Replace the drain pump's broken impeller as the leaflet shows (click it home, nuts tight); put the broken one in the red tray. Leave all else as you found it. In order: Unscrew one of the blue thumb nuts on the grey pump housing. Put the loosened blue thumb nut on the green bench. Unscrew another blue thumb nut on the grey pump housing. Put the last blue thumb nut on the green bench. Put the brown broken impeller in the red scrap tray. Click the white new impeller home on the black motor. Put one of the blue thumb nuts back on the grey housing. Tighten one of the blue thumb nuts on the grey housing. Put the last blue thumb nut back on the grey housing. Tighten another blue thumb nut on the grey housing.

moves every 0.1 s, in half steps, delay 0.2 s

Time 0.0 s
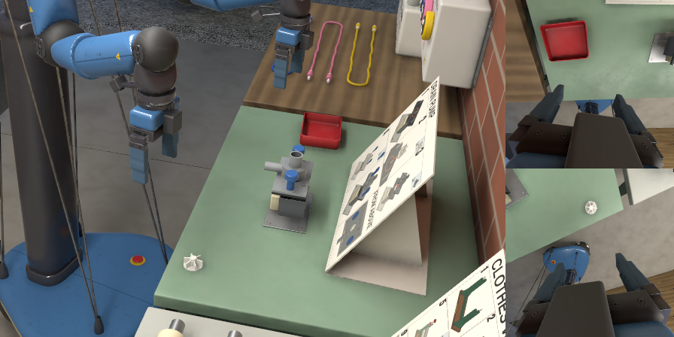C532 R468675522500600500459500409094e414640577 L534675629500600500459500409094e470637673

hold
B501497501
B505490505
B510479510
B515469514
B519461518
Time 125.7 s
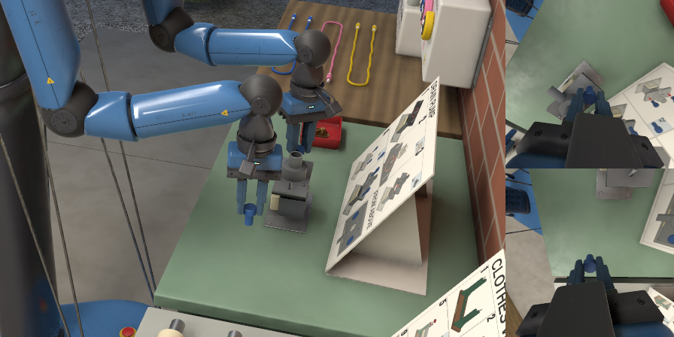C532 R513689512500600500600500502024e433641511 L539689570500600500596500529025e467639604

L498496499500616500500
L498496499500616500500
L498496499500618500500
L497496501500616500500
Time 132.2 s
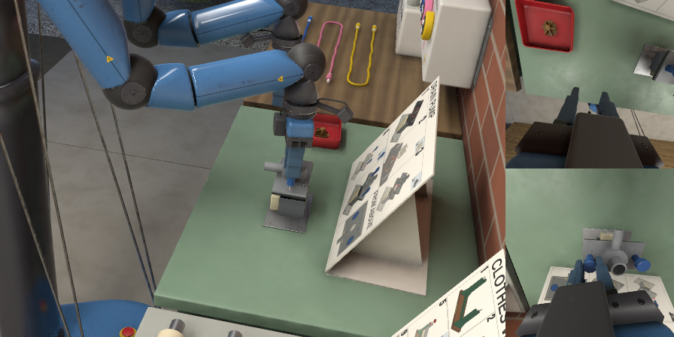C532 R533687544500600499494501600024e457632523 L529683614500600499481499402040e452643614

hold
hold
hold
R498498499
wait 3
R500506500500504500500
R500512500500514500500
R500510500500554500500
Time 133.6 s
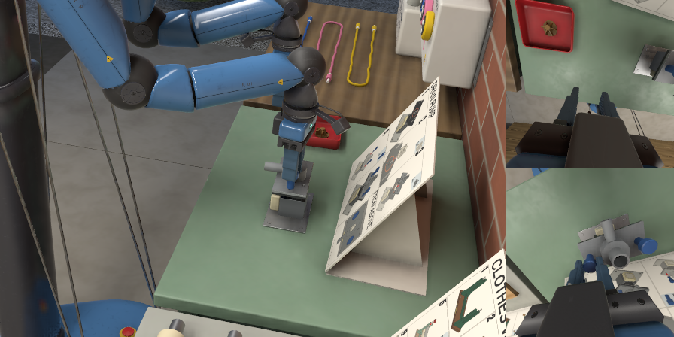C532 R534688544500600500545500589024e457632522 L529683614500600499481499402040e452643614

R498500499500616500500
R498500499500616500500
R498500499500618500500
R498500499500616500500
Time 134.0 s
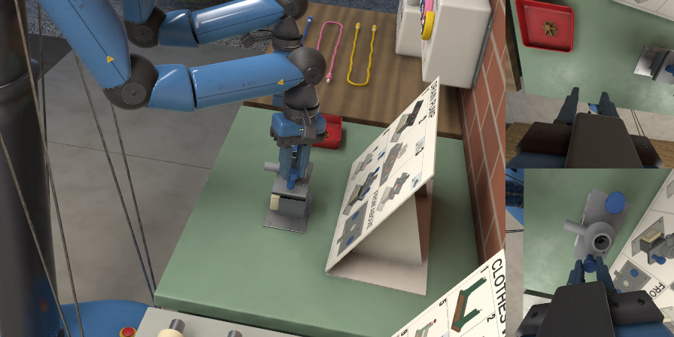C532 R534688544500600500598500521024e457632522 L529683614500600499481499402040e452643614

R498500499500616500500
R497500501500616500500
R497500501500616500500
R497500501500616500500
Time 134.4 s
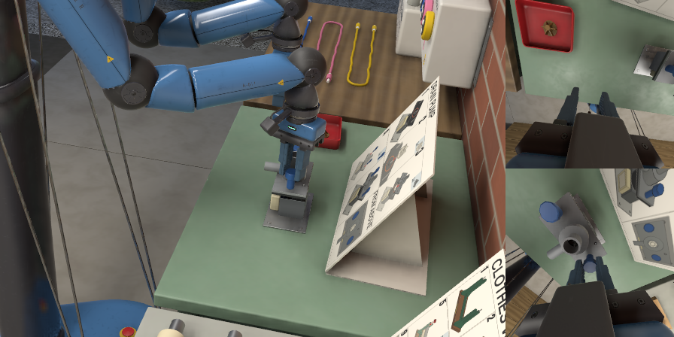C532 R534688544500600500577500437024e457632522 L529683614500600499481499402040e452643614

R497500501500616500500
R497500501500616500500
R497500501500616500500
R497500501500616500500
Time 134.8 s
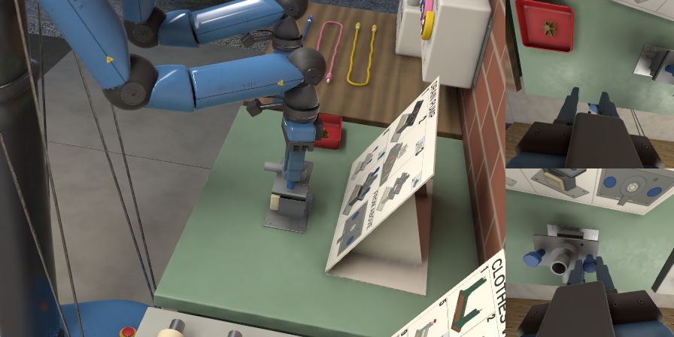C532 R534688544500600500499500400024e457632522 L529683614500600499481499402040e452643614

R497500501500618500500
R497500501500616500500
R497500501500616500500
R497500501500616500500
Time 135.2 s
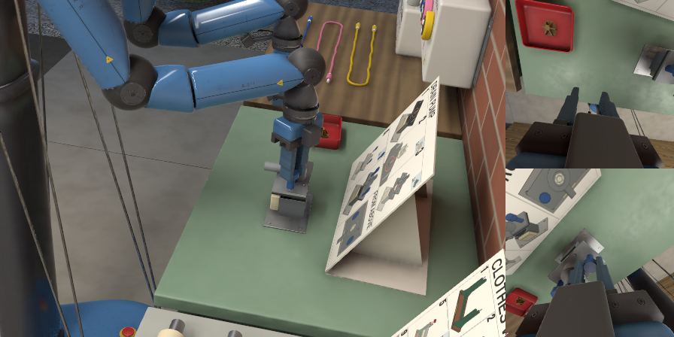C532 R534688544500600500421500439024e457632522 L529683614500600499481499402040e452643614

R497500501500616500500
R497500501500618500500
R497498501500618500500
R498498499500616500500
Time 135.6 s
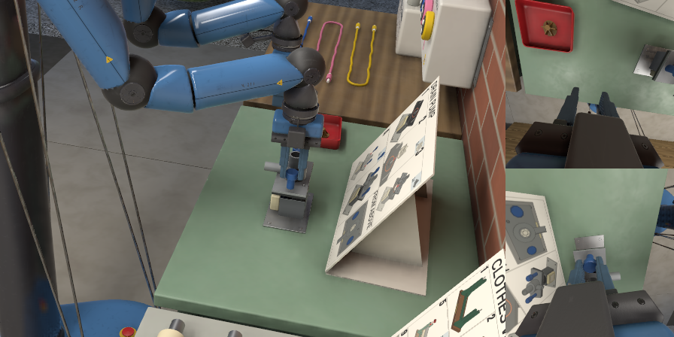C532 R534688544500600500403500523024e456632522 L529683614500600499481499402040e452643614

R498498499500608500500
R498498499500566500500
R500498500500522500500
hold
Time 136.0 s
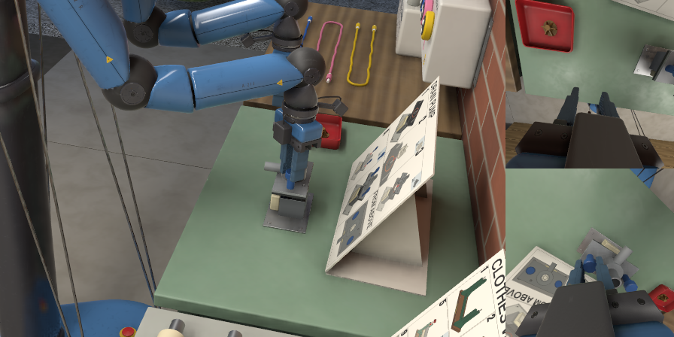C532 R534688544500600500451500587024e456632522 L529683614500600499481499402040e452643614

hold
R500498500500496500510
R502500501500484500509
R502500501500444500500
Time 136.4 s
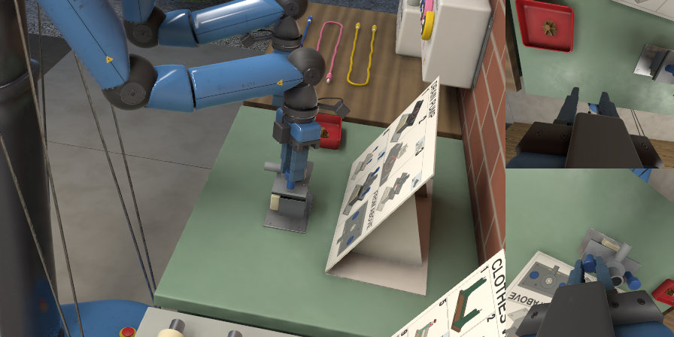C532 R534688544500600500454500589024e457632522 L529683614500600499481499402040e452643614

R502500501500404500500
R502500501500386500500
R500498500500384500500
R500498500500384500500
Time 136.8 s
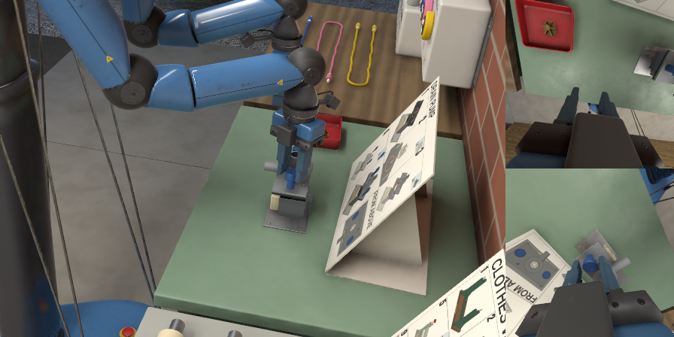C532 R534689544500600500416500554033e457632522 L529683614500600499481499402040e452643614

R498500499500384500500
R498500499500382500500
R500500500500382500500
R500500500500384500500
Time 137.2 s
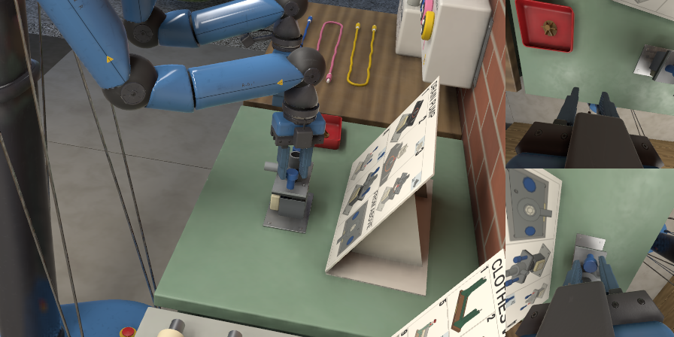C532 R534688544500600500405500468033e457632522 L529683614500600499481499402040e452643614

R500500500499384502500
R500500500499384502500
R500498500500384500500
R500498500500384500500
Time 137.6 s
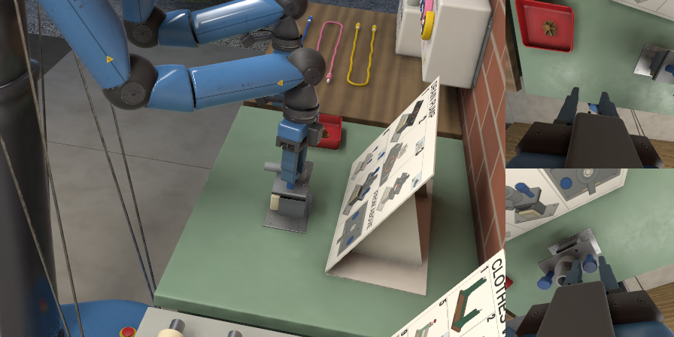C532 R534689544500600500467500406033e457632522 L529683614500600499481499402040e452643614

R498500499500384500500
R498500499500382500500
R500498500500382500500
R500498500500384500500
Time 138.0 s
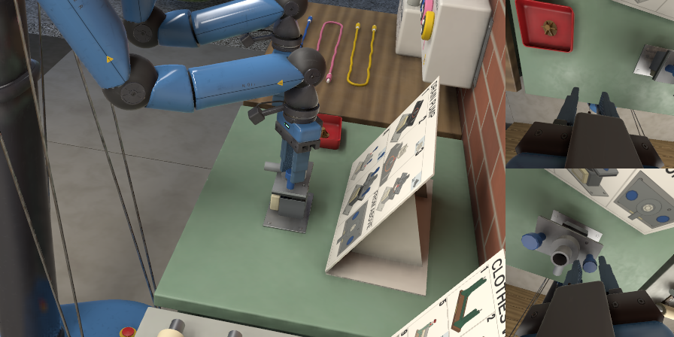C532 R534689544500600500553500415033e457632522 L529683614500600499481499402040e452643614

R500500500500384500500
R500500500500384500500
R500500500500384500500
R500500500500384500500
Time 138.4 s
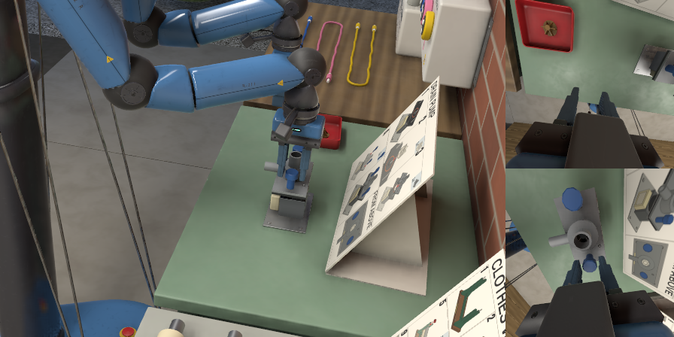C532 R534688544500600500599500489033e457632522 L529683614500600499481499402040e452643614

R500498500500384500500
R500498500500384500500
R499500502500382500500
R499500502500384500500
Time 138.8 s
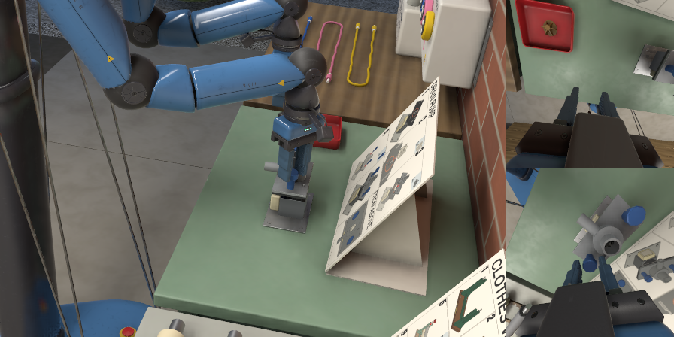C532 R534688544499600500571500571033e457632522 L529683614500600499481499402040e452643614

R500500500501392498500
R500498500501434498500
R498498499500478500500
R498500499
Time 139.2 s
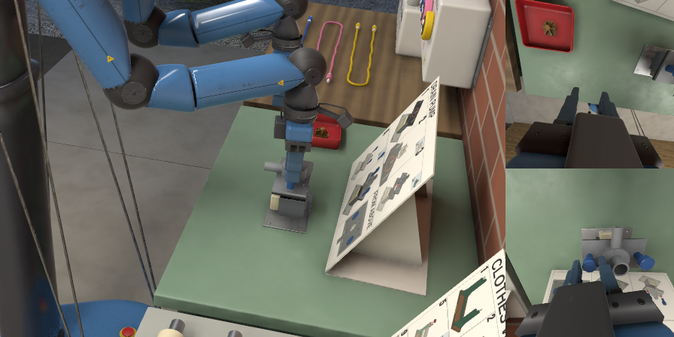C532 R534689544500600500496500600033e457632522 L529683614500600499481499402040e452643614

hold
R500500500500500500483
R500500500500504500500
R500498500500516500500
R500498500500554500500
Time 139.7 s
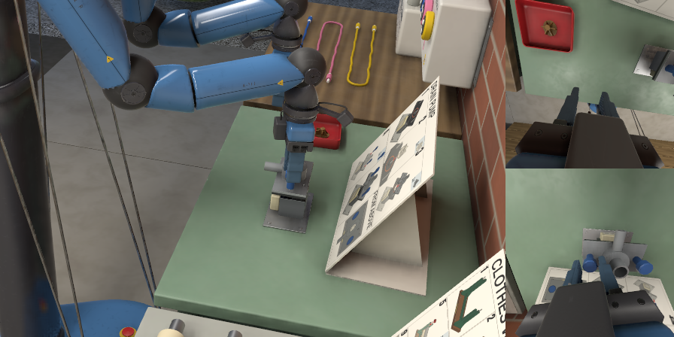C532 R534688544500600500492500600033e457632522 L529683614500600499481499402040e452643614

R500500500500596500500
R500500500500614500500
R500500500500616500500
R500500500500616500500
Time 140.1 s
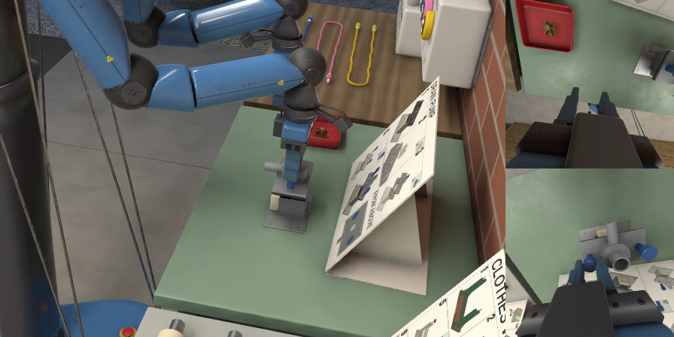C532 R534688544500600500533500594025e457632522 L529683614500600499481499402040e452643614

R500500500500618500500
R500500500500618500500
R500500500500616500500
R500500500500616500500
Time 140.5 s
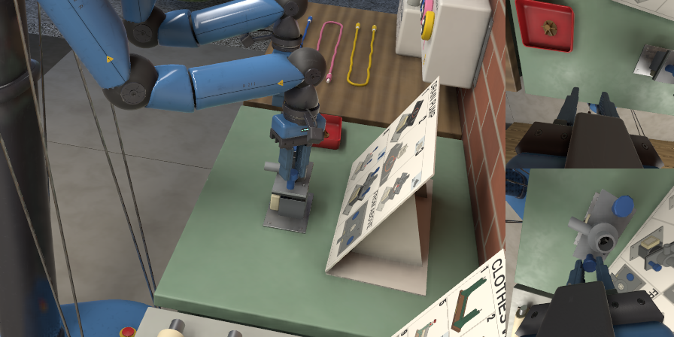C532 R534688544500600500594500533025e457632522 L529683614500600499481499402040e452643614

R500500500500616500500
R500500500500616500500
R500500500500618500500
R500500500500618500500
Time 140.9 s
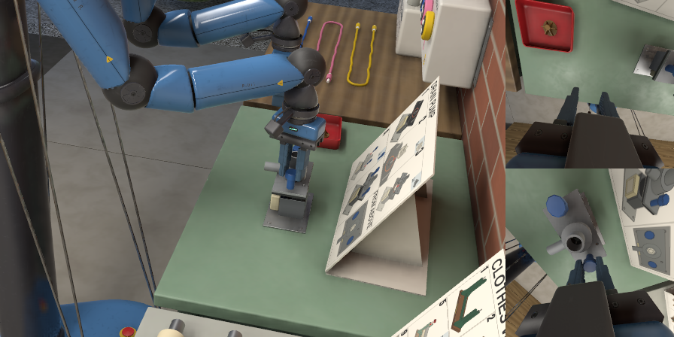C532 R534688544500600500585500447025e457632522 L529683614500600499481499402040e452643614

R500500500500616500500
R500500500500616500500
R500500500500616500500
R500500500500616500500
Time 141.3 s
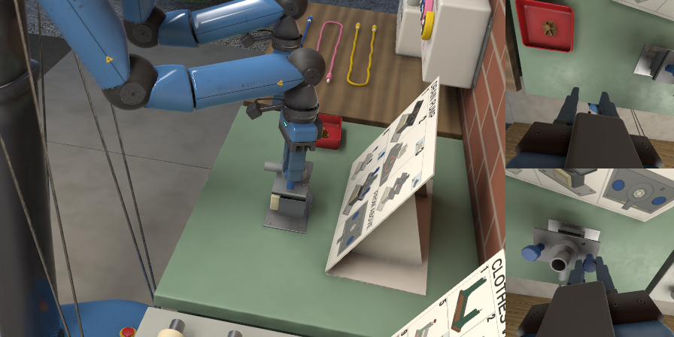C532 R534689544500600500511500401025e457632522 L529683614500600499481499402040e452643614

R500500500500618500500
R500500500500618500500
R500500500500616500500
R500500500500616500500
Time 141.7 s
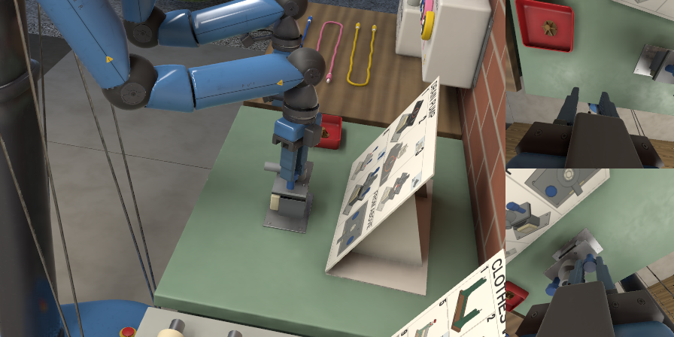C532 R534689544500600500429500430025e457632522 L529683614500600499481499402040e452643614

R500500500500616500500
R500500500500616500500
R500500500500618500500
R500500500500618500500
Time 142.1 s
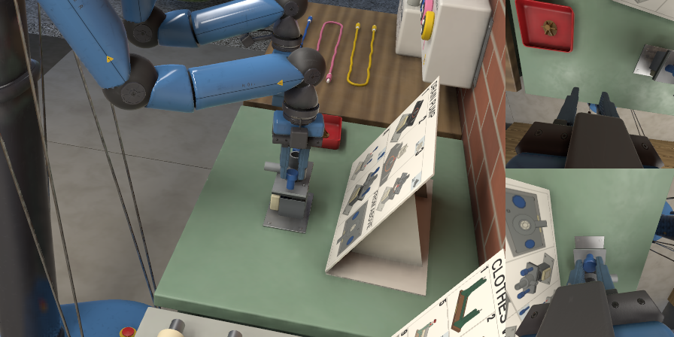C532 R534689544500600500401500511025e457632522 L529683614500600499481499402040e452643614

R500500500500608500500
R500500500500566500500
R500500500500522500500
R500500500500504500500
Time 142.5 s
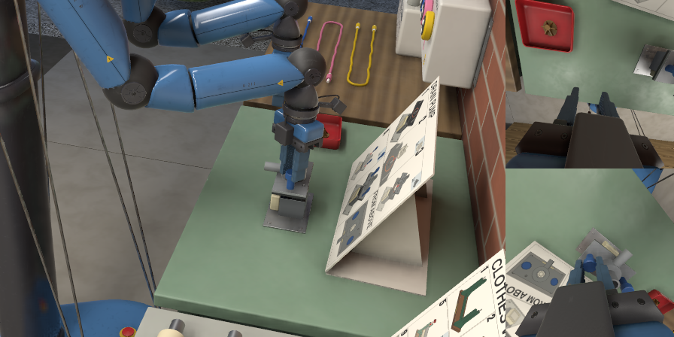C532 R534689544500600500445500584025e457632522 L529683614500600499481499402040e452643614

hold
hold
R500500500500496500510
R500500500500484500509
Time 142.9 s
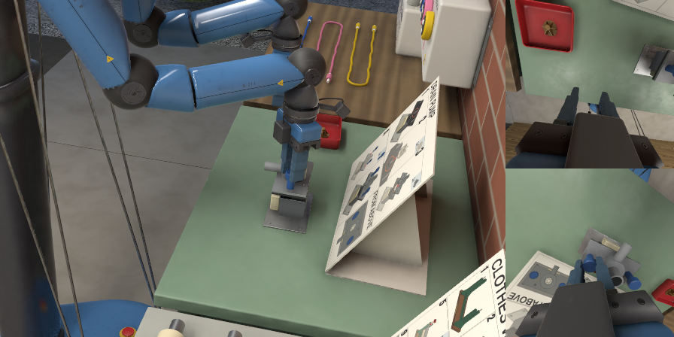C532 R534689544500600500454500589025e457632522 L529683614500600499481499402040e452643614

R500500500500444500500
R500500500500404500500
R500498500500388500500
R500498500500384500500
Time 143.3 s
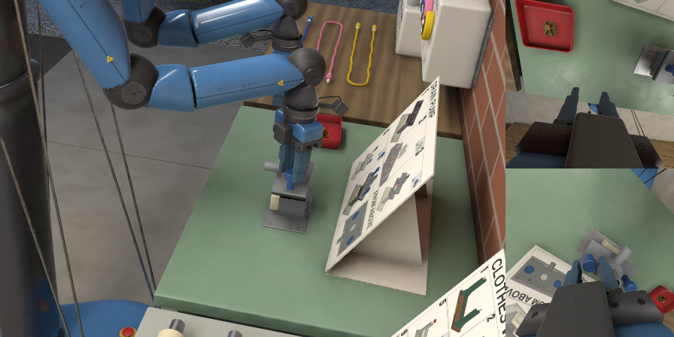C532 R534689544500600500437500578034e457632522 L529683614500600499481499402040e452643614

R500500500500382500500
R498500499500384500500
R498500499500384500500
R500500500500384500500
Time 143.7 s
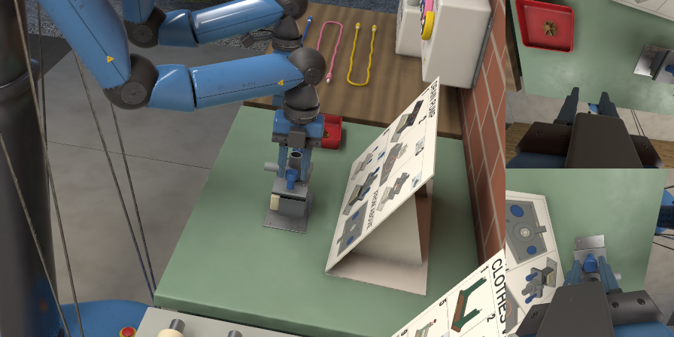C532 R534689544500600500400500500034e457632522 L529683614500600499481499402040e452643614

R500500500500384500500
R500498500500382500500
R500498500500384500500
R500500500499384502500
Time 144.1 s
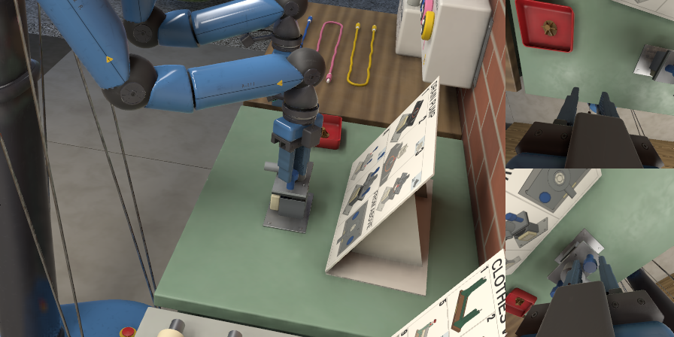C532 R534689544501600500437500422034e457632522 L529683614500600499481499402040e452643614

R500500500499384502500
R500500500500382500500
R500500500500382500500
R498500499500384500500
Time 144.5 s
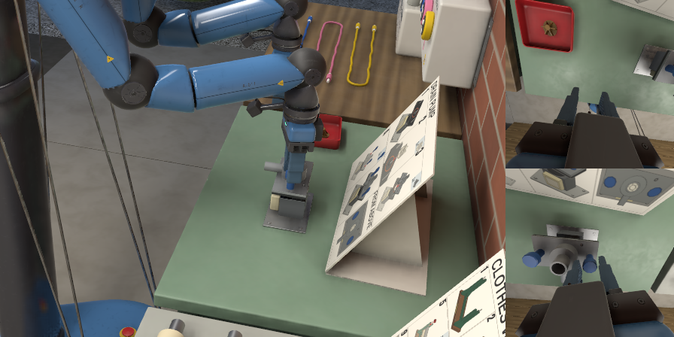C532 R534689544500600500511500401034e457632522 L529683614500600499481499402040e452643614

R499498502500384500500
R500498500500384500500
R500500500500384500500
R500500500500384500500
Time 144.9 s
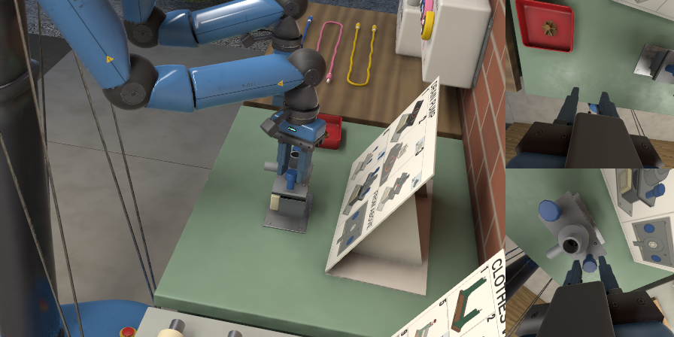C532 R534689544500600500590500457034e457632522 L529683614500600499481499402040e452643614

R500498500500384500500
R500498500500382500500
R500500500500382500500
R498500499500384500500
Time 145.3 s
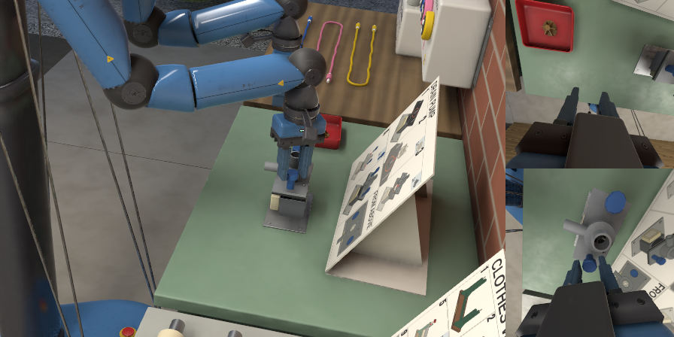C532 R534689544500600500590500543034e457632522 L529683614500600499481499402040e452643614

R498500499500384500500
R500500500500392500500
R500500500500434500500
R500498500500478500500
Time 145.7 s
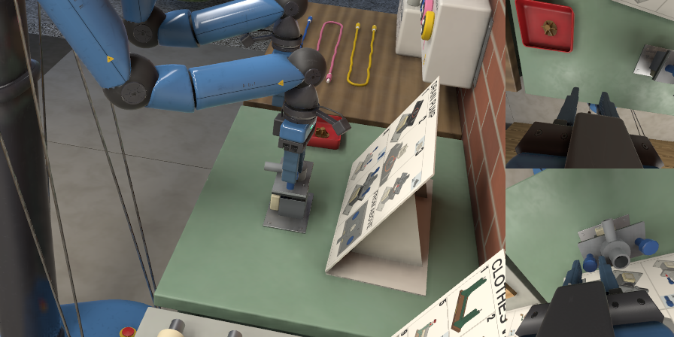C532 R534689544500600500522500598034e457632522 L529683614500600499481499402040e452643614

hold
hold
R499500502500504500483
R499500502500516500500
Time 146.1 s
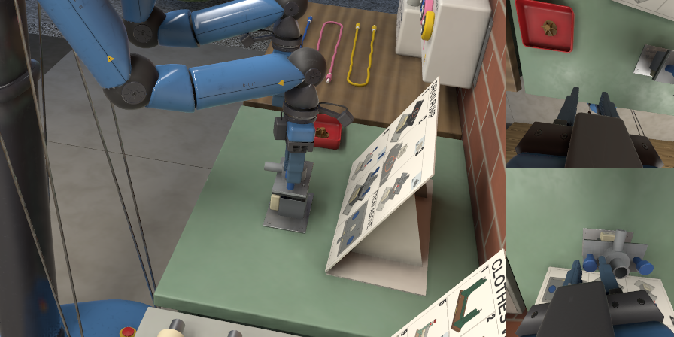C532 R534689544500600500492500600034e457632522 L529683614500600499481499402040e452643614

R500500500500556500500
R500500500500596500500
R500500500500612500500
R500500500500616500500
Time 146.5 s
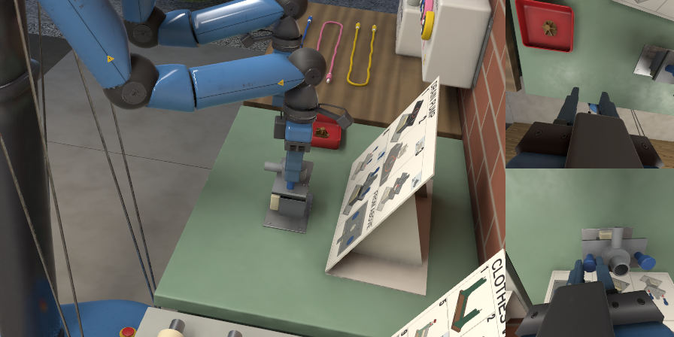C532 R534689544500600500513500599025e457632522 L529683614500600499481499402040e452643614

R500500500498618499500
R499500502498616499500
R499500502500616500500
R499500502500616500500
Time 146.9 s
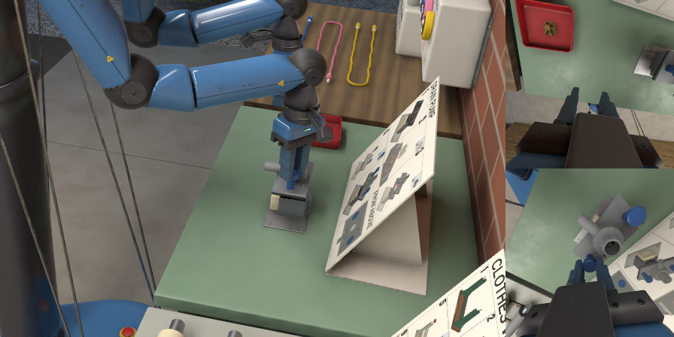C532 R534689544500600500585500553025e457632522 L529683614500600499481499402040e452643614

R500500500500618500500
R500500500500618500500
R500500500500616500500
R500500500500616500500
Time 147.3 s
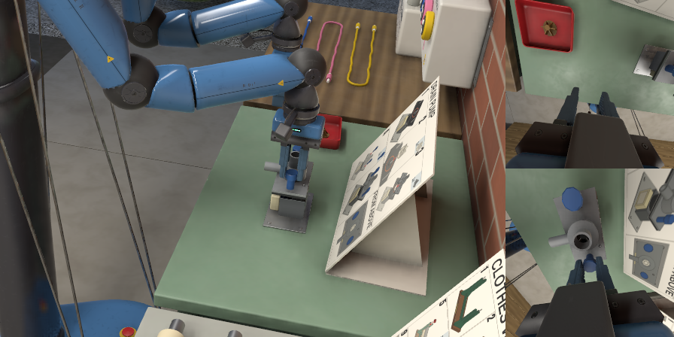C532 R534689544499600500594500467025e457632522 L529683614500600499481499402040e452643614

R500500500500616500500
R500500500500616500500
R500500500498618499500
R500500500498618499500
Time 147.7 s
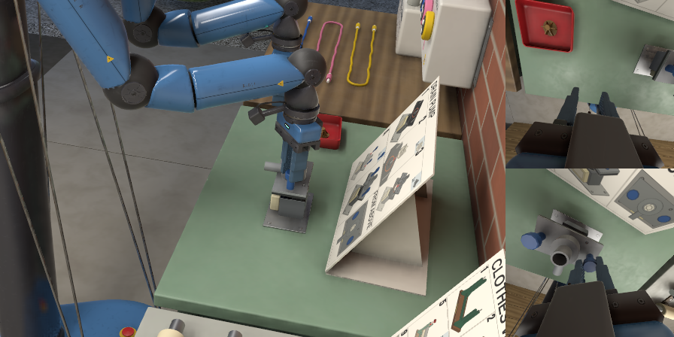C532 R534689544499600500543500410025e457632522 L529683614500600499481499402040e452643614

R500500500500616500500
R500500500500616500500
R500500500498616499500
R500500500500616500500
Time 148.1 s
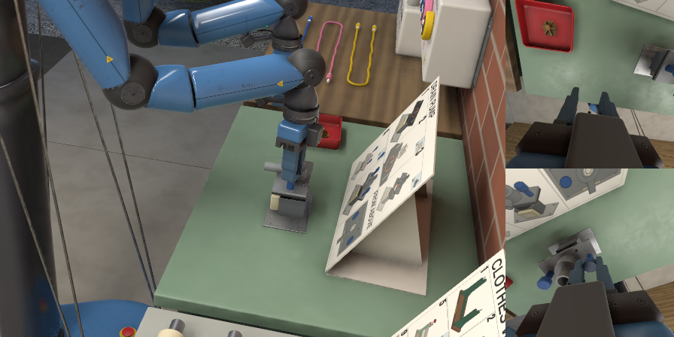C532 R534689544500600500447500416025e457632522 L529683614500600499481499402040e452643614

R500500500500618500500
R500500500500618500500
R500500500500616500500
R500500500500616500500
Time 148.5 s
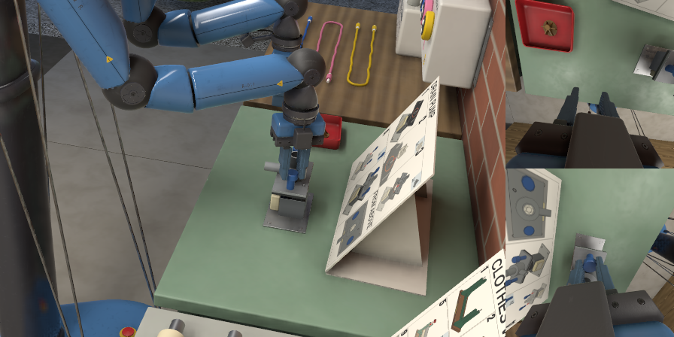C532 R534689544500600500401500490025e457632522 L529683614500600499481499402040e452643614

R500500500500616500500
R500500500500610500500
R500500500500568500500
R500500500500522500500
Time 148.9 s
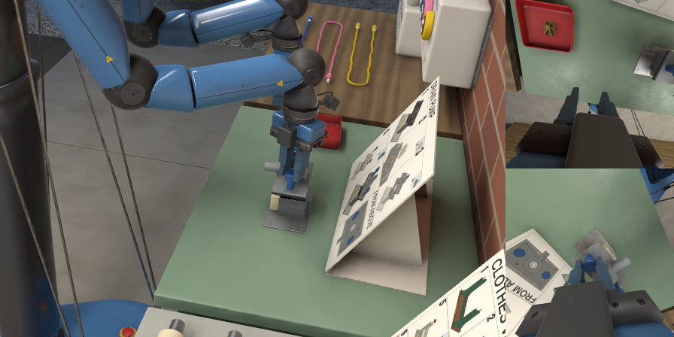C532 R534689544500600500430500571025e457632522 L529683614500600499481499402040e452643614

hold
hold
R500500500500496500510
R500500500500484500508
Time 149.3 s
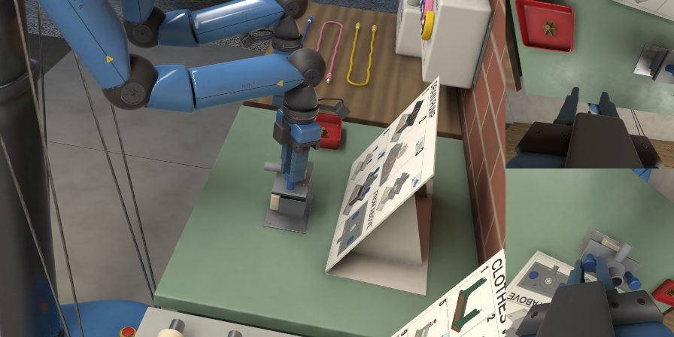C532 R534689544500600500454500589025e457632522 L529683614500600499481499402040e452643614

R500500500500444500500
R500500500500404500500
R500498500500388500500
R500498500500384500500
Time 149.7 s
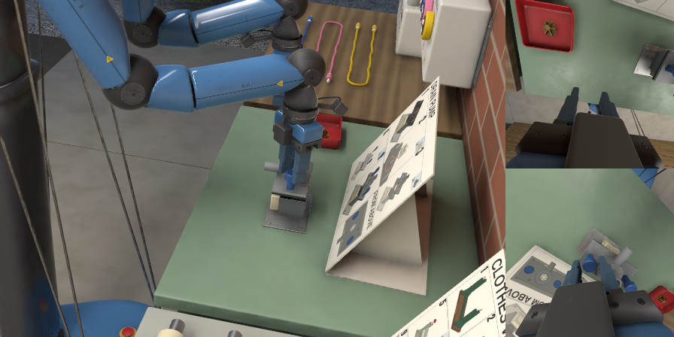C532 R534689544500600500437500578035e457632522 L529683614500600499481499402040e452643614

R500500500500384500500
R500500500500384500500
R500498500500384500500
R498498499500384500500
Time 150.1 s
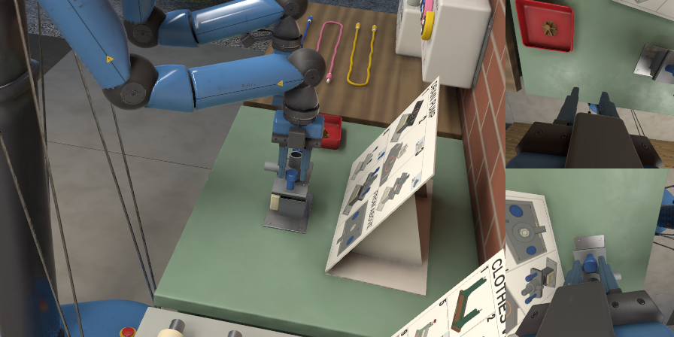C532 R534689544500600500400500501033e457632522 L529683614500600499481499402040e452643614

R498500499500384500500
R500500500500382500500
R500500500500382500500
R500500500500384500500
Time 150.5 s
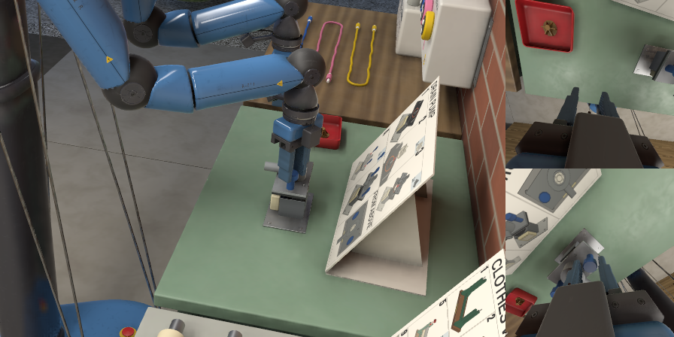C532 R534689544500600500437500422033e457632522 L529683614500600499481499402040e452643614

R500500500500384500500
R500498500500384500500
R500498500500384500500
R500500500500384500500
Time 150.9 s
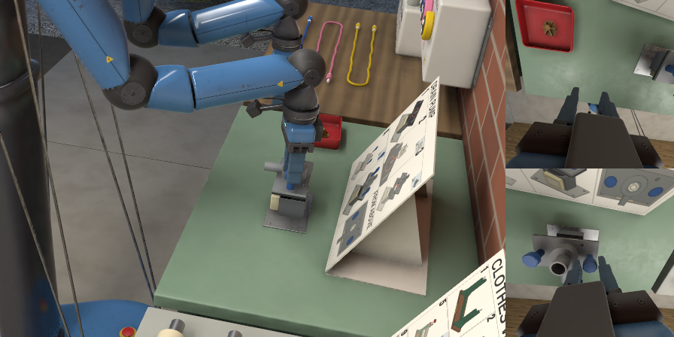C532 R534689544500600501522501402033e457632522 L529683614500600499481499402040e452643614

R498500499498384499500
R498500499498382499500
R499500502500384500500
R500498500500384500500
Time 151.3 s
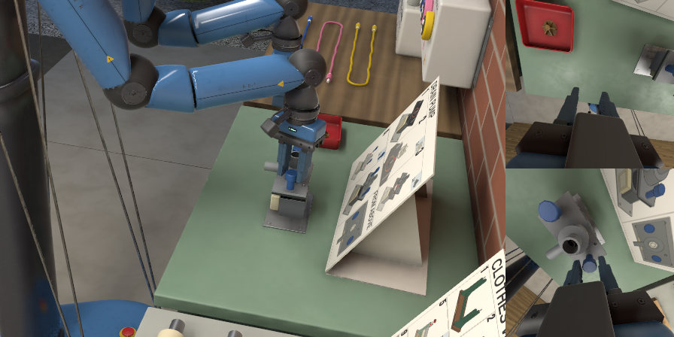C532 R534689544500600500590500456033e457632522 L529683614500600499481499402040e452643614

R500498500500384500500
R500500500500384500500
R500500500500382500500
R500500500500382500500
